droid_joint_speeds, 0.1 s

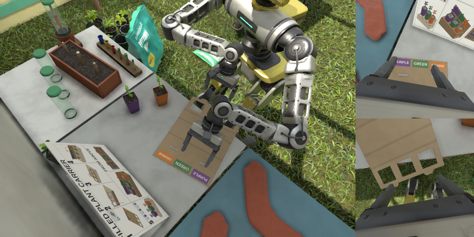R joints 78 -4 -90 114 -115 97 95, 273 99 86, 23 9 -97, 36 -93 0, 110. L joints 40 46 -33 113 -150 98 58, 517 307 116, 55 24 -80, 40 -92 0, 90. Torso joints 351. Base. Camera 724 541 882, -25 -45 -86, -87 49 0

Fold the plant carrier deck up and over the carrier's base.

[-0.31, 0.03, -0.23, -0.28, 0.09, -0.19, -0.20, 0.00, 0.06, -0.19, -0.13, -0.78, 0.20, -0.16, -0.02, 0.18, 0.006, 0.000, 0.000, 0.00]
